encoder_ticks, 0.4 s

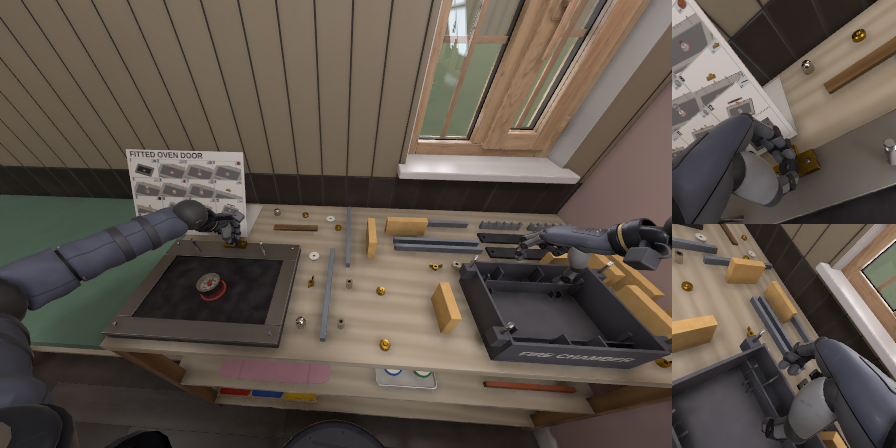R joints 53 81 -49 101 97 -61 -20, 508 -401 185, 0 0 -100, 82 57 0, 63, tips 15 8 124, 23 86 126, 6 86 125, -10 40 66, -21 39 60. L joints 59 66 -71 91 52 -53 46, 595 423 60, -1 0 -100, -98 -20 0, 15, tips 16 -33 123, 25 -61 125, 7 -65 125, -10 -41 58, -21 -41 52. Torso joints 660. Base. Head 8 42. Camera 133 12 598, 73 11 -67, 14 -99 0
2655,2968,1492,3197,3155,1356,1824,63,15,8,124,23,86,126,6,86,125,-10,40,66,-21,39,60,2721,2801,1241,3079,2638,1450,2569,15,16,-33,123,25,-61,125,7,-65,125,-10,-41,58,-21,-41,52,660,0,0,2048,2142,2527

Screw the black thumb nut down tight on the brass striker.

2656,2968,1492,3197,3154,1356,1825,63,15,7,124,23,86,126,6,86,125,-10,40,66,-21,39,60,2743,2809,1229,2957,3051,1553,1901,1,19,-63,109,21,-45,118,6,-50,118,-10,-42,56,-21,-42,51,660,0,0,2048,2141,2527
